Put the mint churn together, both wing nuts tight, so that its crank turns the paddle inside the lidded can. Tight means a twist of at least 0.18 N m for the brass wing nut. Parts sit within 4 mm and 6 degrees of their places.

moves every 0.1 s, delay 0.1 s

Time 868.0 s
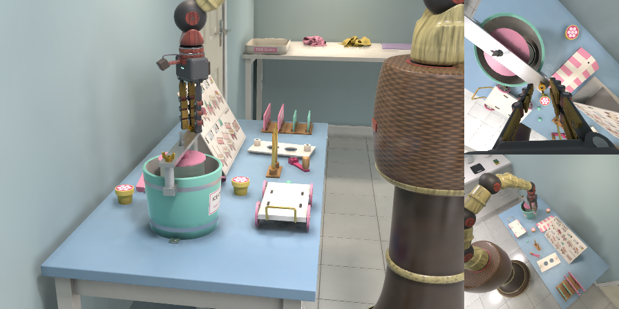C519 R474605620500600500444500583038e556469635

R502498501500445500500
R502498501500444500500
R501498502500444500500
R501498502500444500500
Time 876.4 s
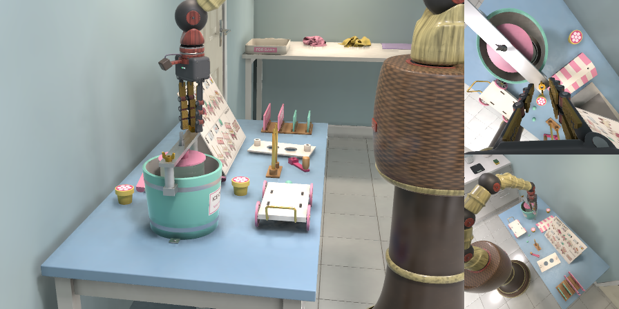C519 R474605620500600500432500574038e556469635

R501498501500444500500
R501497502500444500500
R502497502500444500500
R501498501500444500500
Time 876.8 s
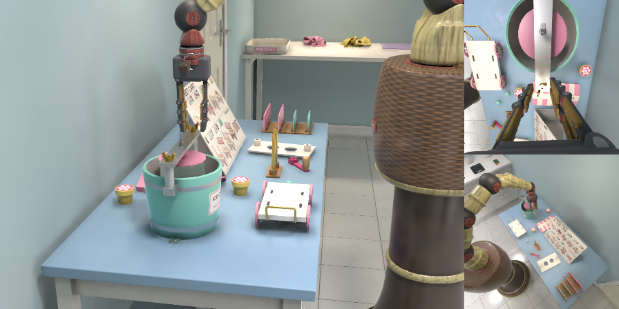C519 R474605620500600500400500504038e556469635

R501498501500444500500
R501498501500444500500
R501498501500444500500
R501498501500444500500
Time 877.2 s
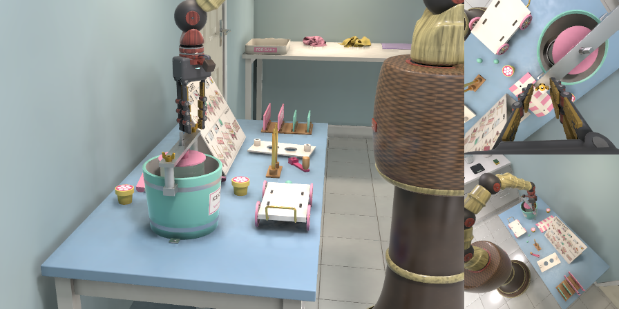C519 R474605620500600500428500431038e556469635

R501498501500444500500
R501498501500444500500
R501498501500448500500
R501498501500467500500
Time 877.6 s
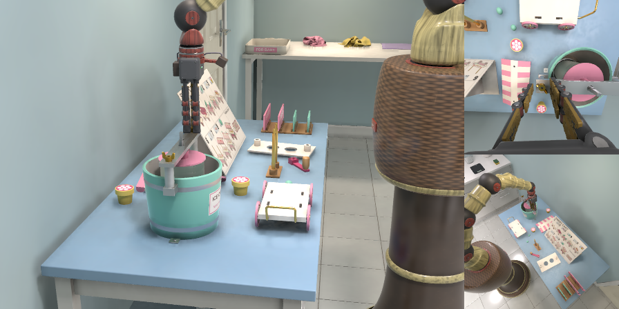C519 R474605620500600500499500400038e556469635

R501498501500487501500
hold
R502498501500500500500
hold
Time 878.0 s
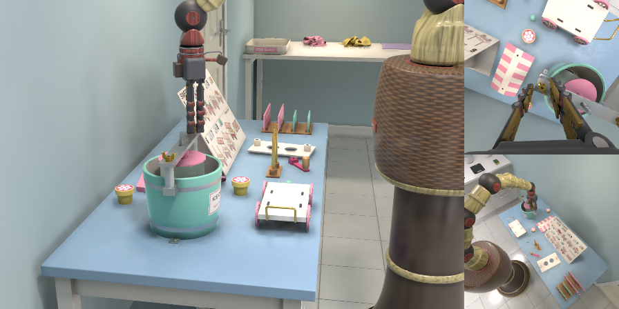C519 R474605620499600500529500404038e556469635

hold
R501498501500500500462
hold
hold
hold
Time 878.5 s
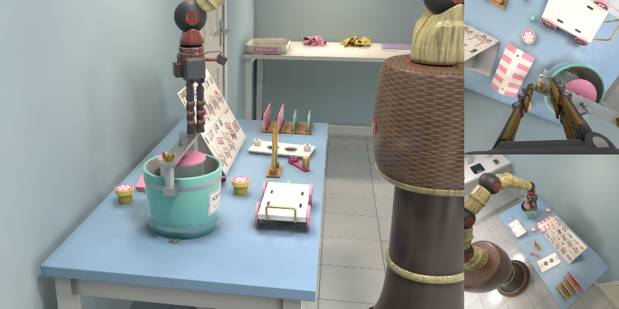C519 R474605620500600500529500404038e556469635

hold
hold
hold
hold
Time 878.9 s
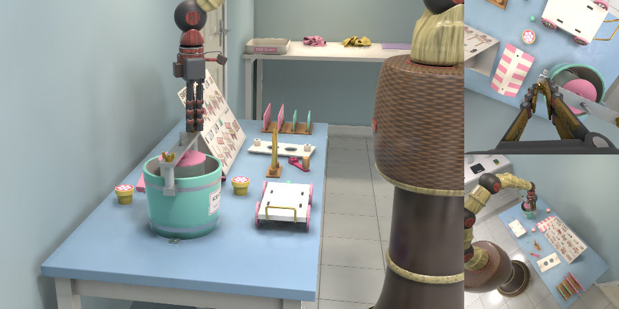C519 R474605620500600500529500404014e556469635

R501498502
hold
R501498502500504500500
R501498502500520500500
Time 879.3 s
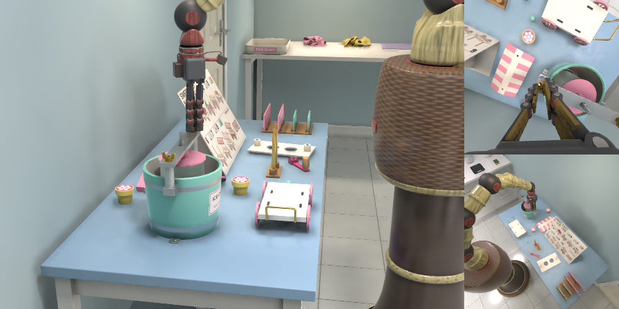C519 R474605620500600500529500404014e556469635

R501498502500539501500
R501498502500549501500
R501498502500551500500
R501498502500551500500
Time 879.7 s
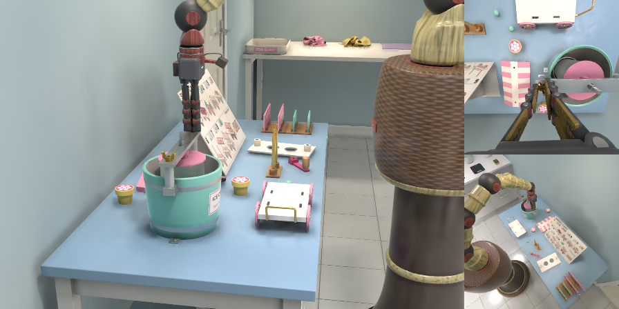C519 R474605620500600500475500403014e556469635

R502498502500552500500
R502498502500552500500
R502498502500552500500
R502498502500552501500
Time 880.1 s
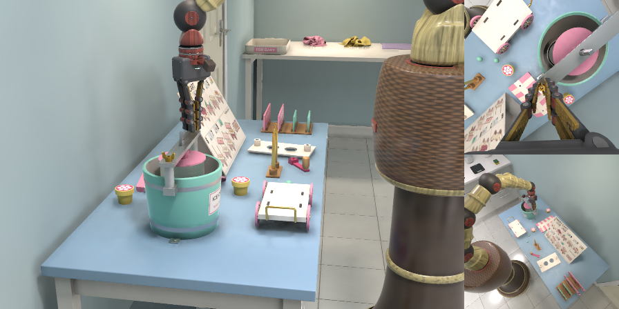C519 R474605620500600500417500444014e556469635

R502498502500549501500
R502498503500532500500
R503498503500514500500
hold
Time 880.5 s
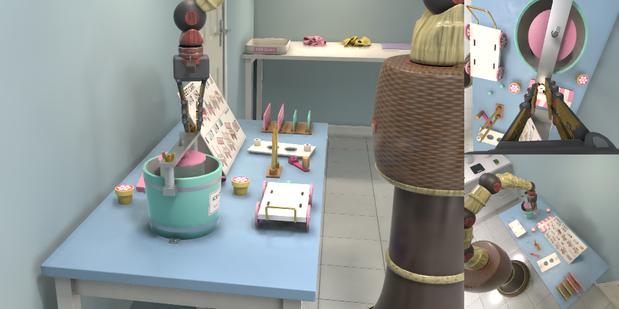C519 R474605620500600500400500493017e556469635

hold
R503498502500502500521
hold
hold
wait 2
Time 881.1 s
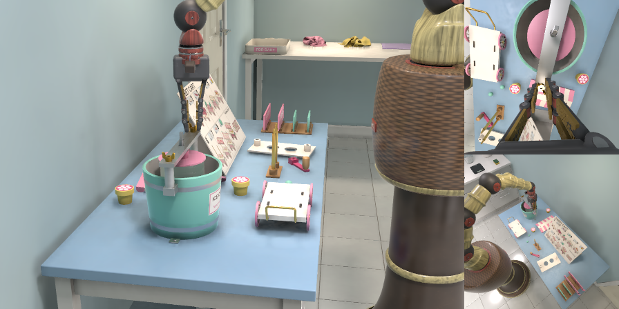C519 R474605620500600500400500494018e556469635

hold
R501499500
hold
hold
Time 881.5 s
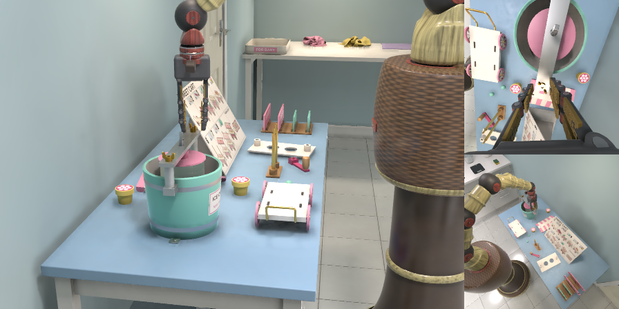C519 R475605620500600500400500496038e556469635

hold
R502484502500500500508
R504472504500499500500
R513470512500495500500
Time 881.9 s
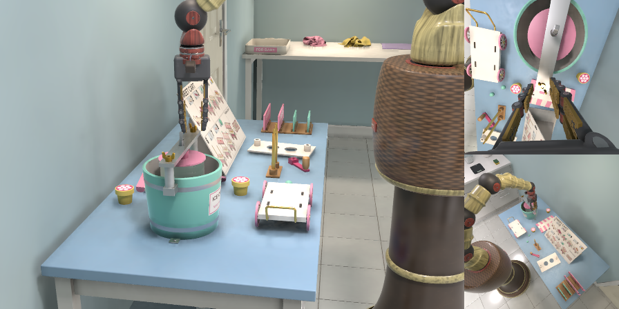C519 R475604620500600500400500496038e557468635

R526480521500490499500
R534490529500480500500
R537497532500470500500
R537503532500464499500
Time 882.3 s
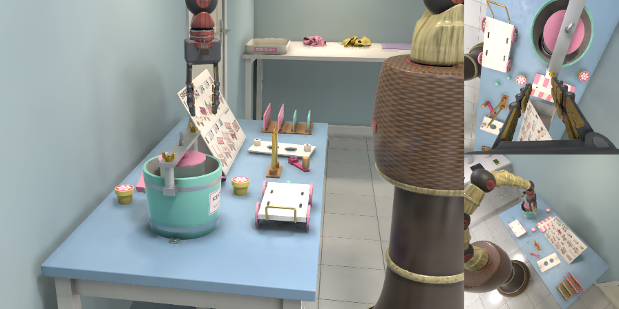C519 R483595627499600500402499480046e564457639

R533504529500463499500
R532504528500462499500
R532503528500462499500
R533501528500462498500
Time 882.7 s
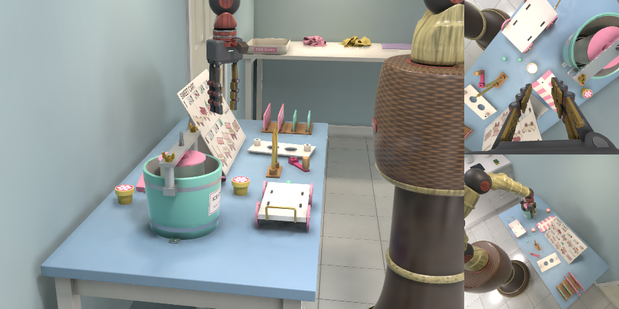C519 R497597639500600499425500434046e571451646

R534500528500463498500
R534500529499463498500
R534500529499463497500
R533499530500462496500
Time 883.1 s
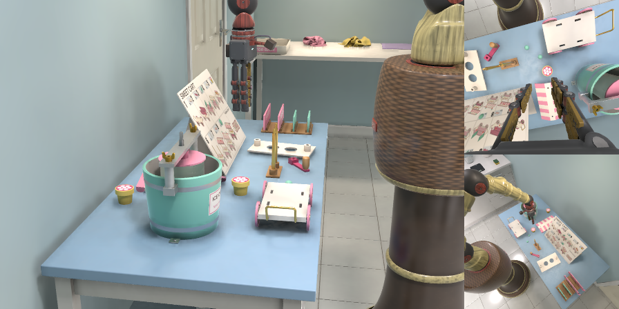C519 R511598650502600499469500405046e576447652

R534500529501462495500
R534499529502463495500
R535499530502463494500
R535500530503463493500
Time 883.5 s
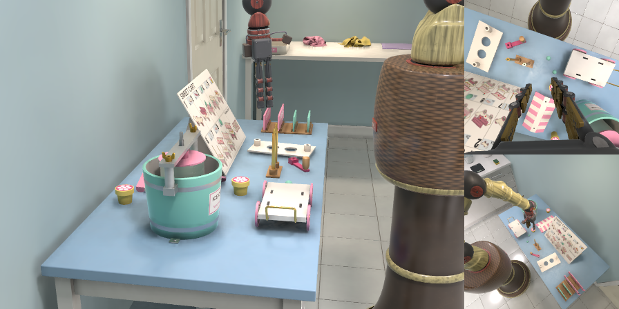C519 R525598662508600502523500403046e581443657

R535504531505463493500
R533508530507464493500
R532512529508464493500
R529518526510464493500e491510497
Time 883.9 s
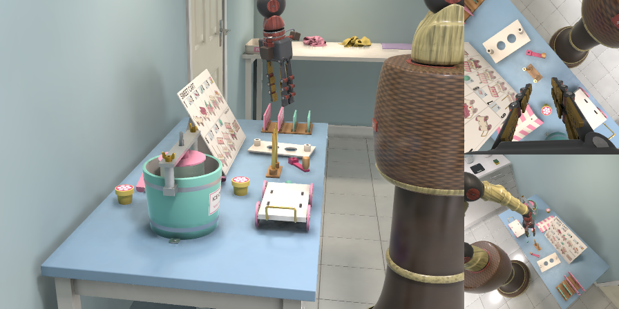C519 R539600674513598513569500427046e584442659

R526523524512464494500e489515494
R522527521514465495500
R519530519515466496500
R515530516516466499500
